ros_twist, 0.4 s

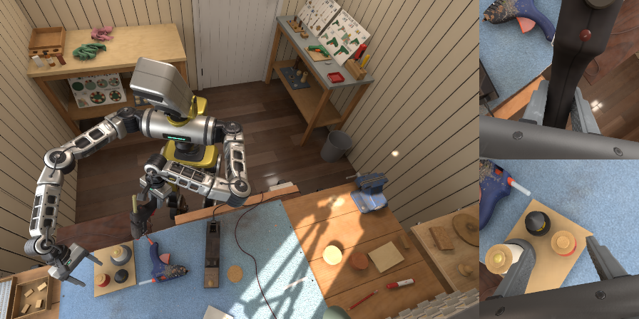R 626 -217 1009, 20 51 -84, 93 -37 -1, 70. L 369 -27 1134, 23 -12 -97, -45 -89 0, 28. Base. Camera 725 261 2030, -56 1 -83, -11 99 9

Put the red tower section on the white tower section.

right_twist: {linear: {x: 0.006, y: 0.006, z: -0.023}, angular: {x: 0.00, y: 0.00, z: 0.00}}
right_gripper: {position: 0.070}
left_twist: {linear: {x: 0.000, y: 0.000, z: 0.000}, angular: {x: 0.00, y: 0.00, z: 0.00}}
left_gripper: {position: 0.000}
cmd_vel: {linear: {x: 0.000, y: 0.000}, angular: {z: 0.000}}
